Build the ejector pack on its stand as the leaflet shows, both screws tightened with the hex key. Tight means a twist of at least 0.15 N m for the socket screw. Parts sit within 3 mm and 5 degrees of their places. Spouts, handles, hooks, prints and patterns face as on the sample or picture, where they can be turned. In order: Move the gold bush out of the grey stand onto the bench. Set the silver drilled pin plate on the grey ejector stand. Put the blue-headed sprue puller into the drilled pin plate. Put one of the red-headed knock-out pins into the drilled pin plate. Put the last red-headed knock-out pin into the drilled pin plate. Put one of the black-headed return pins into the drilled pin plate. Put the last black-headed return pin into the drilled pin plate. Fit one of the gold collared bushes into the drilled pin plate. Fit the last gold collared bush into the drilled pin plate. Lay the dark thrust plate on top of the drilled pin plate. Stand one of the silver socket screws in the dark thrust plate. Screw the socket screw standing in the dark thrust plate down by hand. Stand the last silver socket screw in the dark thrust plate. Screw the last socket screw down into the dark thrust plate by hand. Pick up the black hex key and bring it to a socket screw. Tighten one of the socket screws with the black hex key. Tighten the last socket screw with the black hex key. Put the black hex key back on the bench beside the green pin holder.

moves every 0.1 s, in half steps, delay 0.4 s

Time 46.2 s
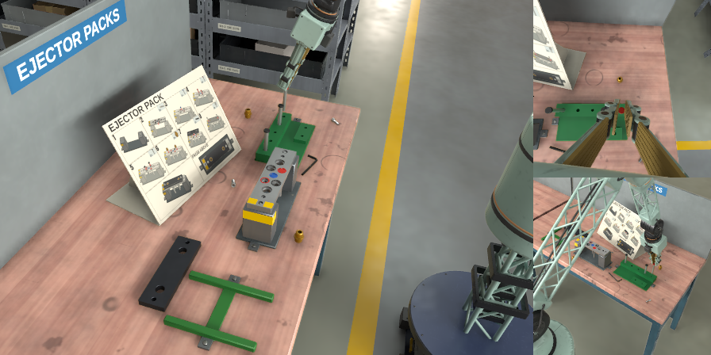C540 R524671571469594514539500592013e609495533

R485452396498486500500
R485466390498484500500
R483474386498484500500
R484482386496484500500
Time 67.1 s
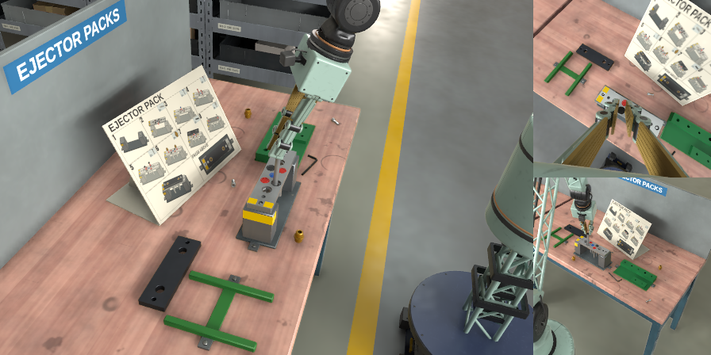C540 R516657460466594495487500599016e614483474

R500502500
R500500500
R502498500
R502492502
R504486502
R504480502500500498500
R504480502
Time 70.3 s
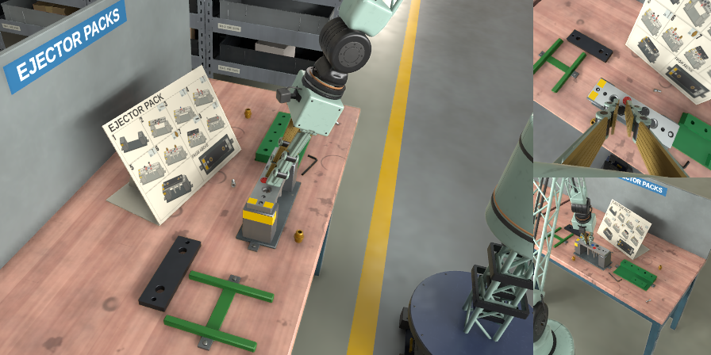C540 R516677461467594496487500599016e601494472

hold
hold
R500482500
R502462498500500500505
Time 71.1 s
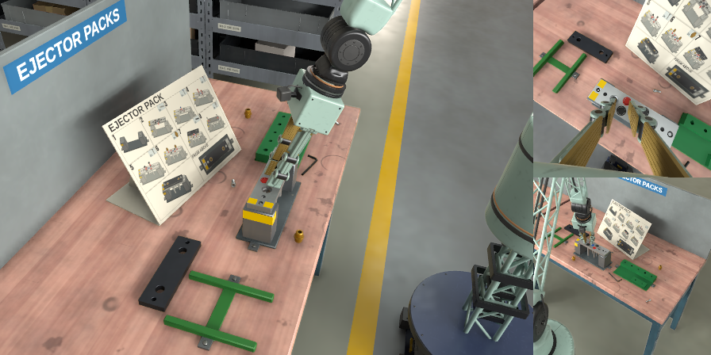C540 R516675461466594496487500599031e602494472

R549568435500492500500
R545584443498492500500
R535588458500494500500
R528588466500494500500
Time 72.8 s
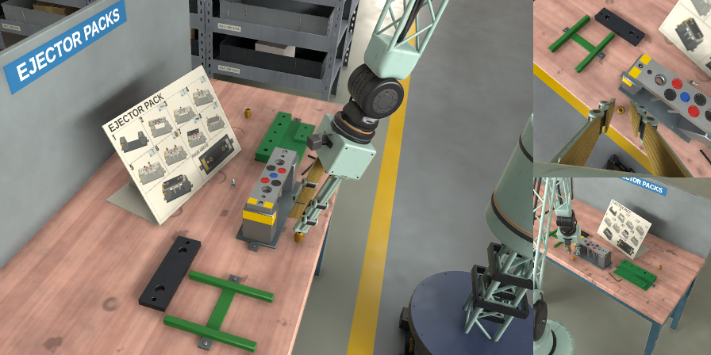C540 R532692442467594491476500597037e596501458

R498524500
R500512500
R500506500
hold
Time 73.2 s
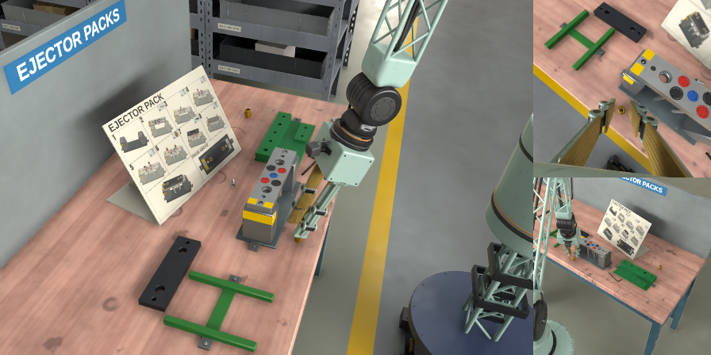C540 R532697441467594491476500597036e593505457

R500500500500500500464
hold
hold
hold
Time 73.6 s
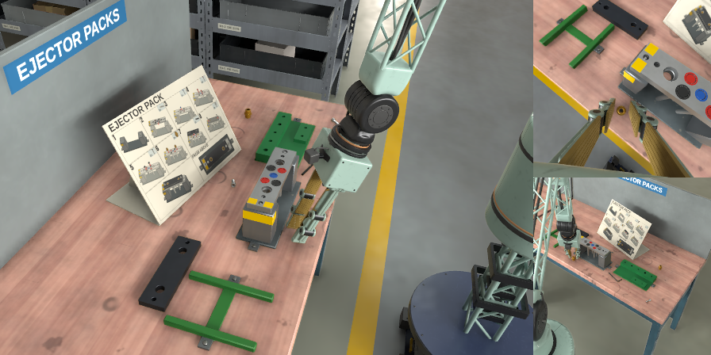C540 R532701441467594491476500597036e591508457

hold
hold
hold
hold
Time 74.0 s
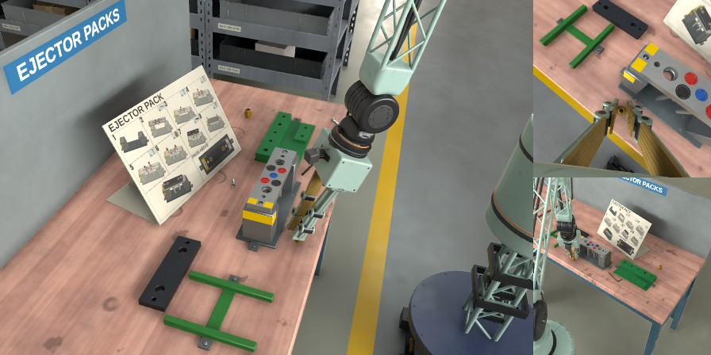C540 R532701441467594491476500597021e591508456

hold
hold
R500482500
R498462502
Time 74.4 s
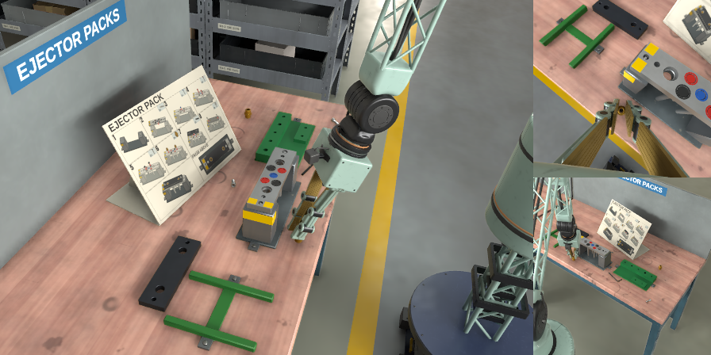C540 R532701441467594491476500597016e591508456

R494434506500502500500
R484416510500504500500
R472404516
R460402523500504500500
R450410529500506500500
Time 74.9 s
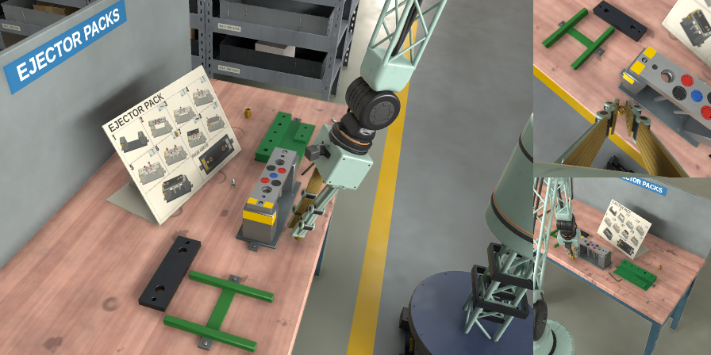C540 R532697442467594491476500597016e593505457

R440418535500506500500
R435442543500506500500
R433470543500506500500
R450504531
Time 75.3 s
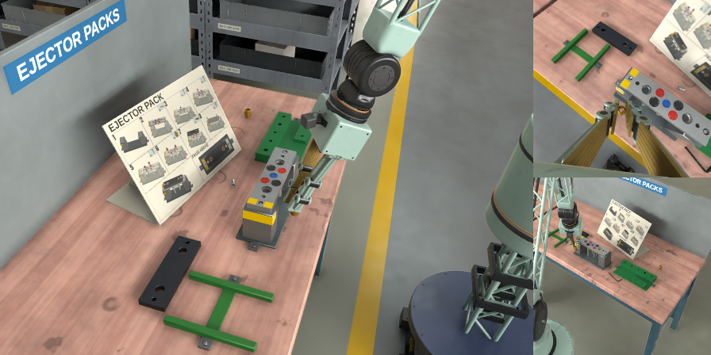C540 R527679445466594492479500598016e604493462

R474524516500504504500
R492522506
R500510502
hold
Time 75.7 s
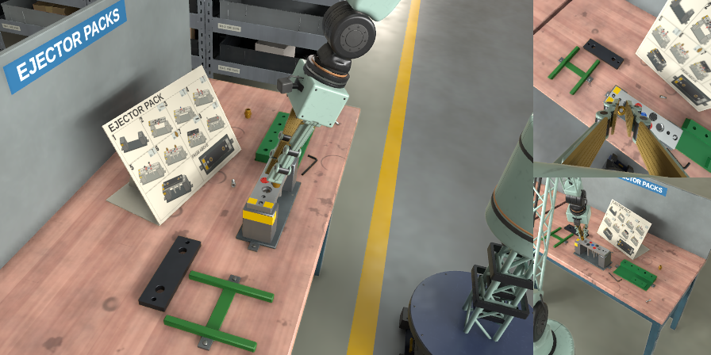C540 R516667451467594493482501598016e607489469

hold
hold
hold
R500510500
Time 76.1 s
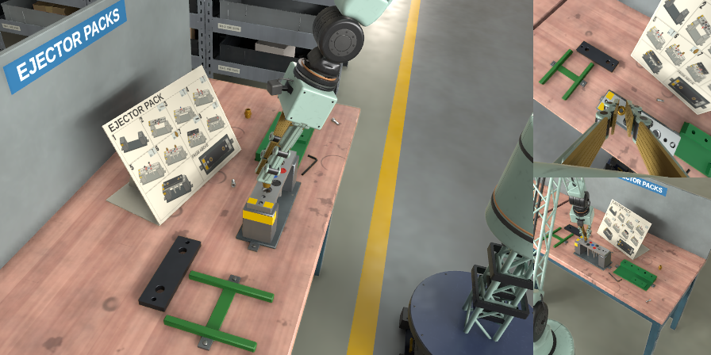C540 R511670454466594494484501599016e604492469

R500522500
R500528498
R502524498
R502520500
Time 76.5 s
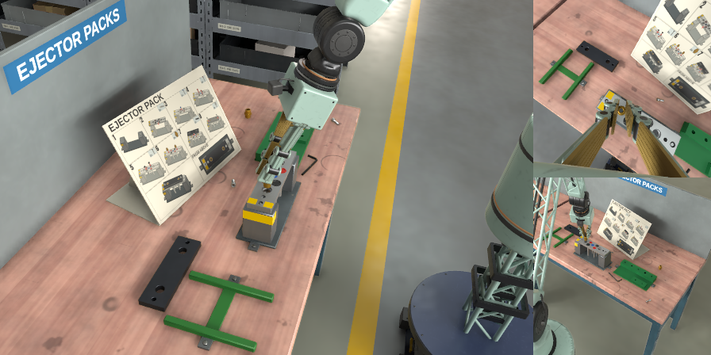C540 R511670454466594494484501599016e604492469

R500518500
R498512500
R500504500
hold
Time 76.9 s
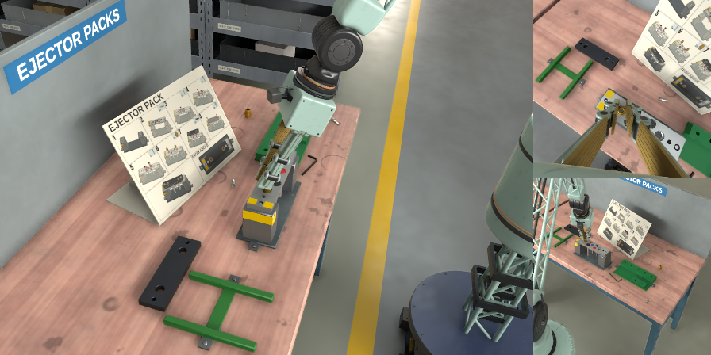C540 R511675454466594494484501599016e601495469

hold
R500502500500500500515
hold
hold
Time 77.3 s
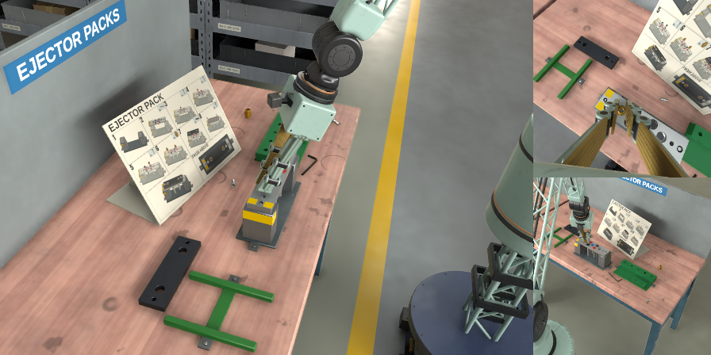C540 R511677454466594494484501599016e599496469

hold
hold
hold
R500484500
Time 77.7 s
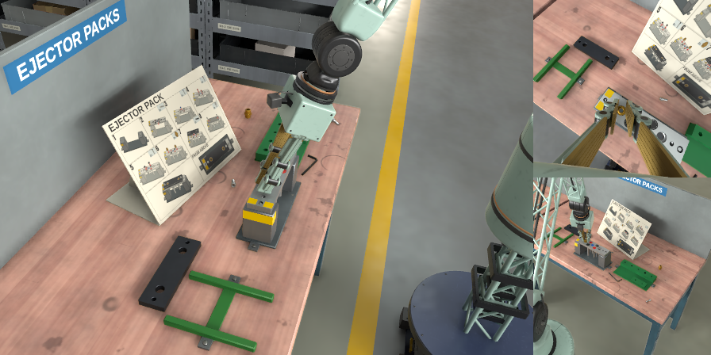C540 R511677454466594494484501599018e599496469

R500462504500502500505
R498436520500506500500
R495426540500510502500
R491440570500514502500
R489460592500516502500
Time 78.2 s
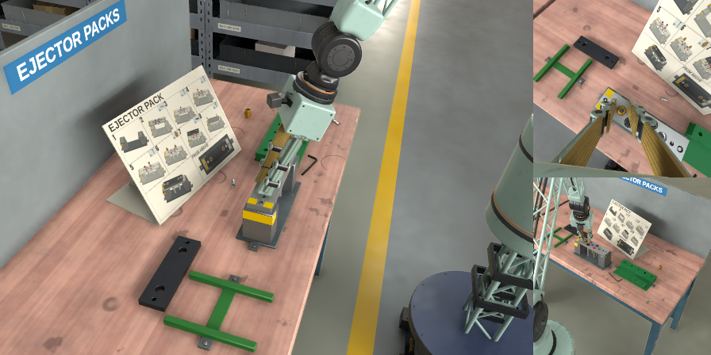C540 R511676454466594494484501599031e600496469

R485484606500516500500
R485494610502516500500
R485504612502516502500
R485512610502516502500
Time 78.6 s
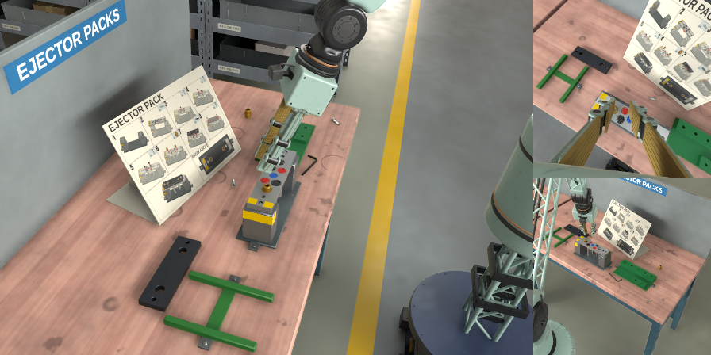C540 R510663462464593496491500600036e608488474

R485516612502518502500
R485518612502518502500
R487522610504518502500
R487526612504516502500
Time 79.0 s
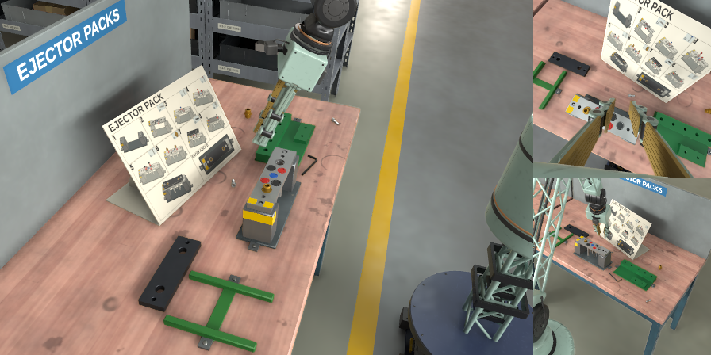C540 R507661483464593500502501600036e608487485

R487528610502516502500
R487528610502516504500
R487530610504518504500
R485532608504518502500
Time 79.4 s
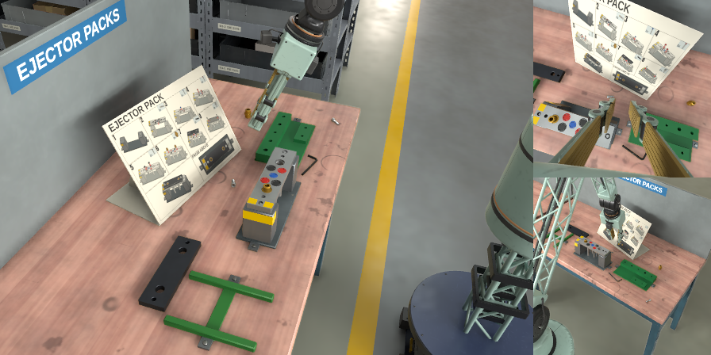C540 R504665506463593504513501599036e604491496

R485532608502516502500
R485532608502516502500
R489534606504516502500
R485536606504516504500
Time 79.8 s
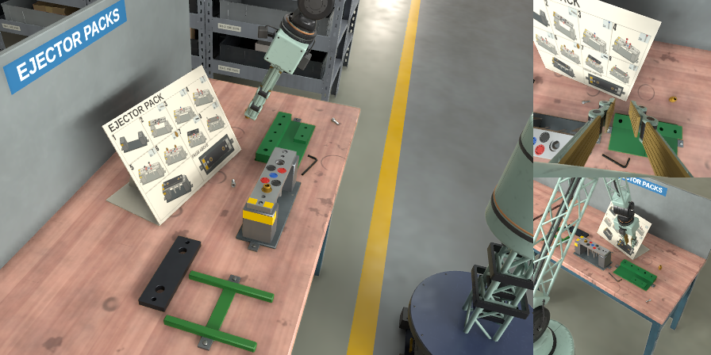C540 R502671528463592508524501597036e600496508

R485540606504518504500
R485540606502518502500
R485542598502516502500
R485540592504514502500
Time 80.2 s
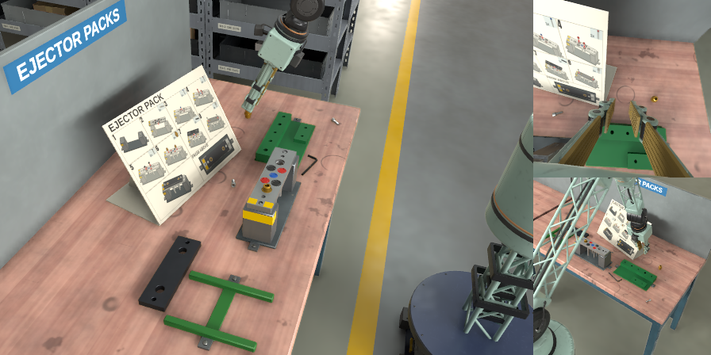C540 R499678549463592513535501594036e596503519

R491536566504510502500
R491524542502508502500
R492510522
hold
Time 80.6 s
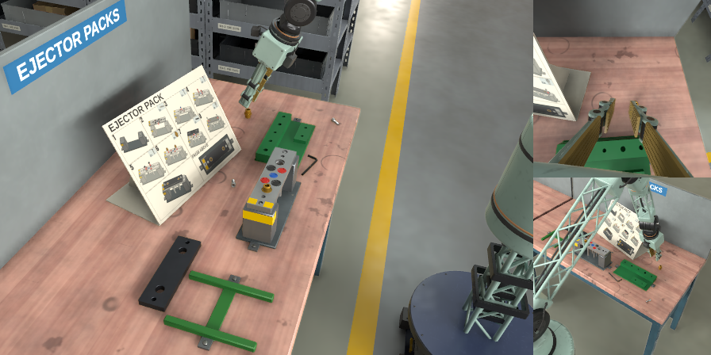C540 R497687569464592518546501589036e591513531

hold
hold
hold
hold
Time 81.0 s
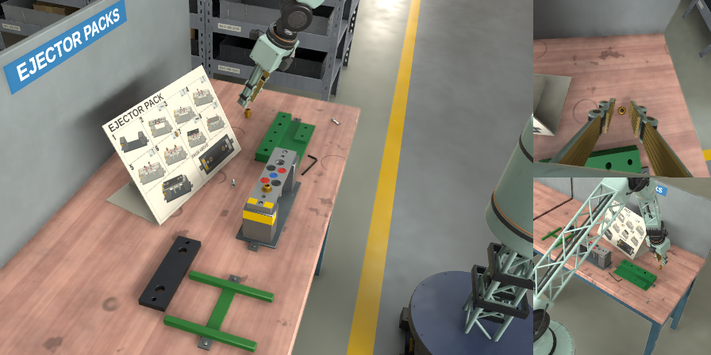C540 R496693579465591520551501586036e588519537

R500516502
R500532502
R500542502
R498534502502500502500
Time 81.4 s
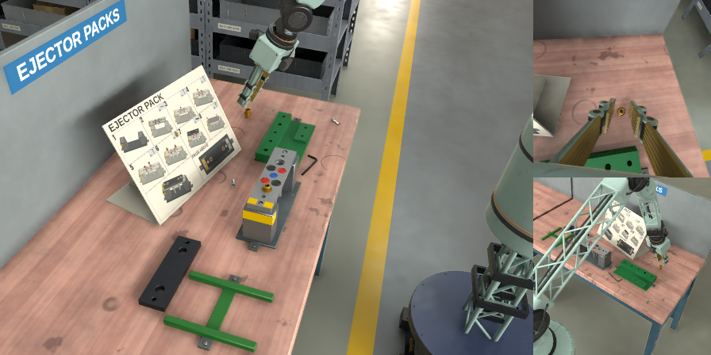C540 R496693579464591521551500586036e588519536

R500520502
hold
hold
R500498500500500500464
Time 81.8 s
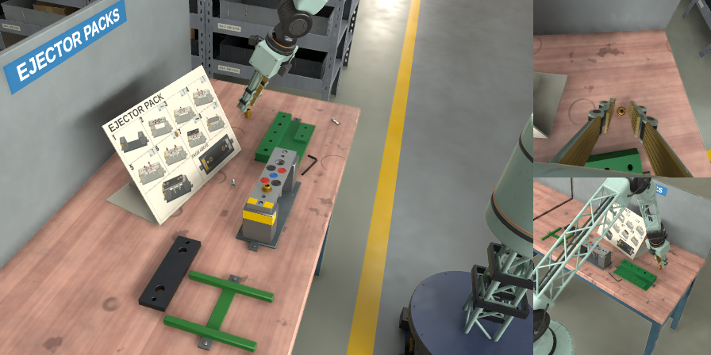C540 R496698579465591521551500586036e586523538

hold
hold
hold
hold
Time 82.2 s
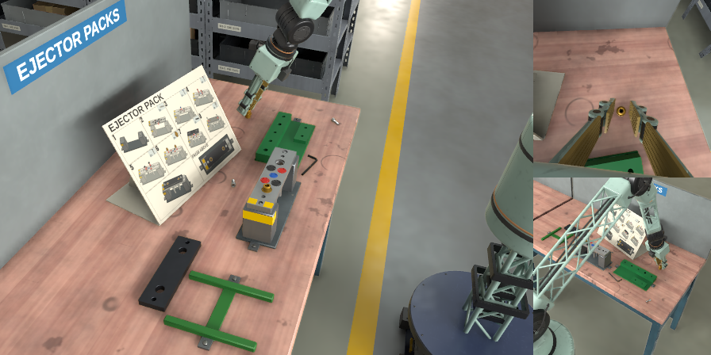C540 R496701580464591521551500586036e585525538

hold
hold
hold
hold
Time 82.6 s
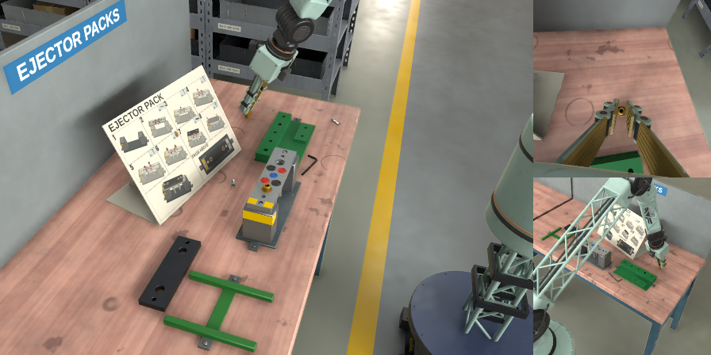C540 R496701580464591521551500586017e585525538

hold
R502484494
R504468484
R511460454502494498500
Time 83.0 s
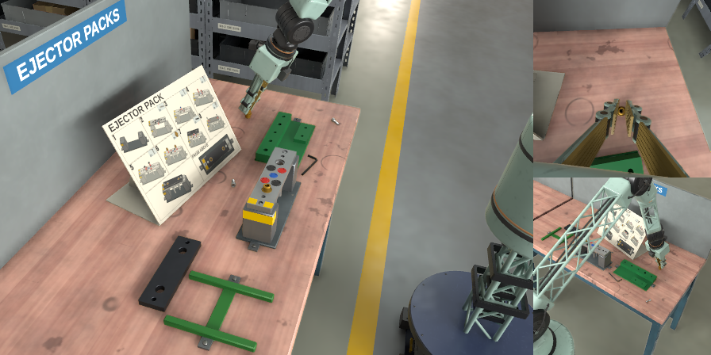C540 R496701580464591521551500586016e585525538

R519466424502490496500
R525468402504488496500
R527466394502488498500
R531466392502486498500
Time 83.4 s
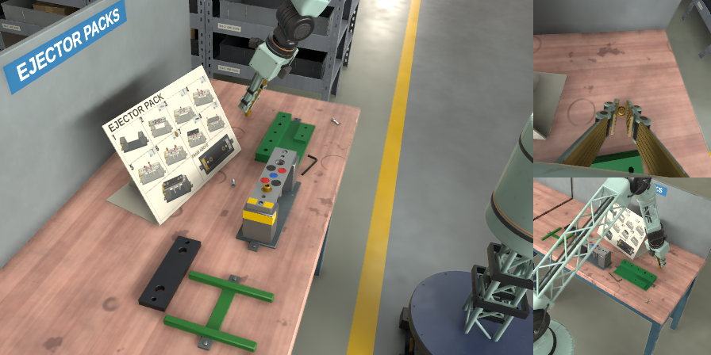C540 R496698579464591521551500586016e586522537

R533466392500484498500
R535466394500484500500
R533466394500484500500
R533466394498484502500
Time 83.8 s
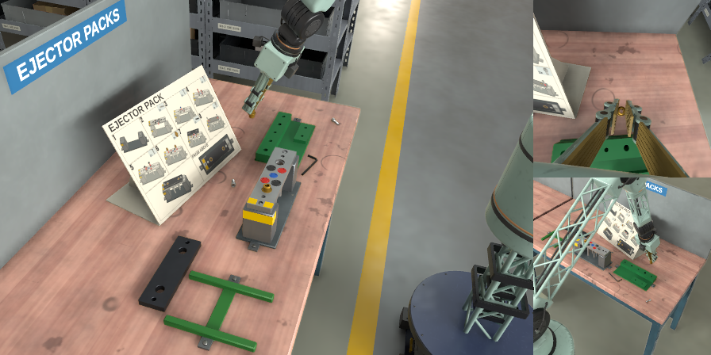C540 R499690561463591520544497590016e589513525

R535468396498484500500
R529464398498484502500
R533468394496484502500
R537470394496482500500
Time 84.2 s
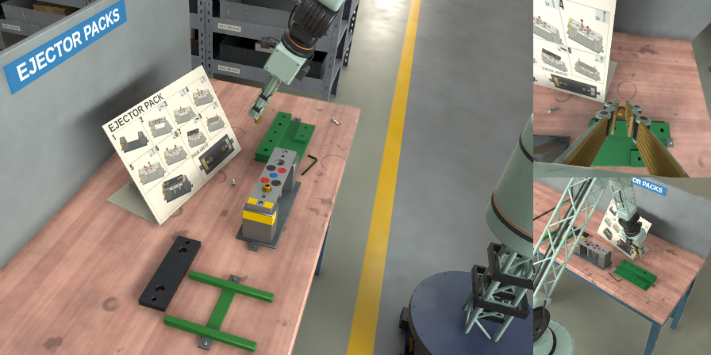C540 R504681540461590518534496594016e595502512

R517458396496482506500
R541484395494484500500
R531474394496480500500
R503472396494484506500
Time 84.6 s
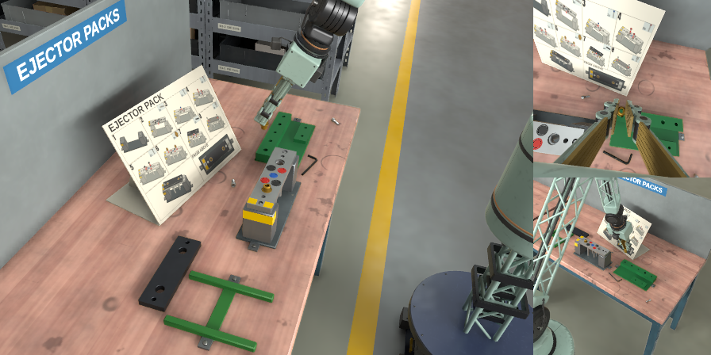C540 R511674518460591513524496597016e601494500

R561534409494486490500
R487488426496484502500
R504528466
R532536492496498486500
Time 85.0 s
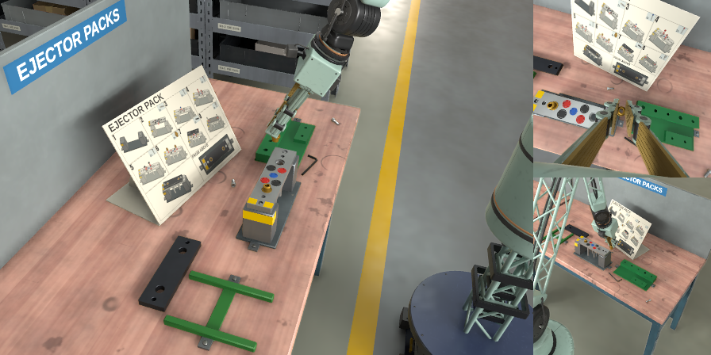C540 R511663497453588508511497599016e610486488

hold
hold
hold
R492496498
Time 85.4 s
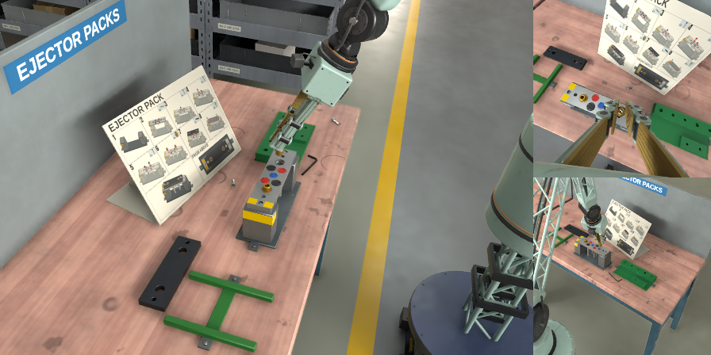C540 R523672483461592502504499600016e606488484

R502504502500500500500
hold
hold
R496512500
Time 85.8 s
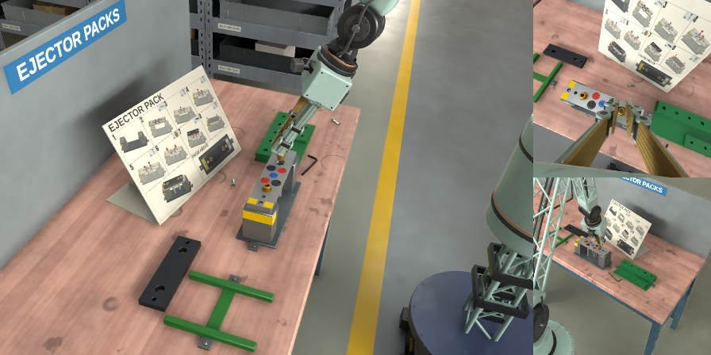C540 R519670482458591501503500600016e608487482

R492520498
R494526498
R498524500
R500520500
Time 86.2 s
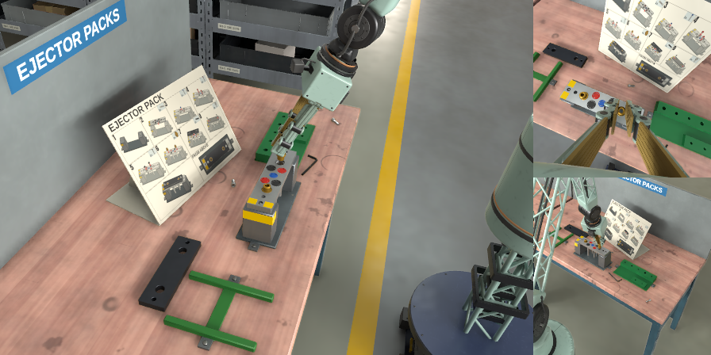C540 R519670482458591501503500600016e607488483

R496520500
hold
hold
R496502500
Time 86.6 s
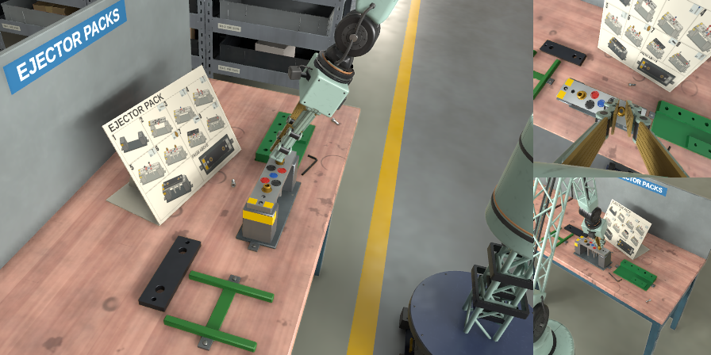C540 R519674482459591501503500600016e604491482

hold
R496502500500500502515
hold
hold
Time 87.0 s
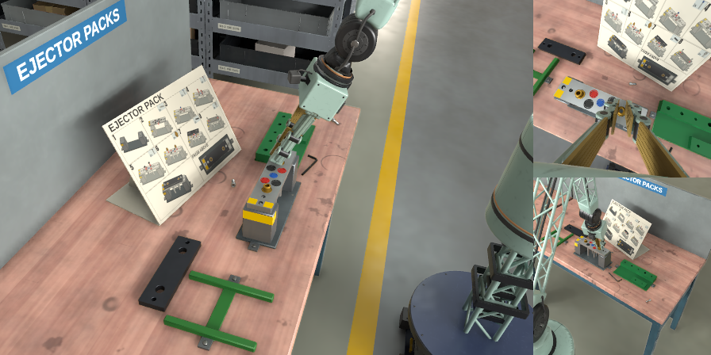C540 R519677482459591501502500600016e602492483

hold
hold
hold
R500482498
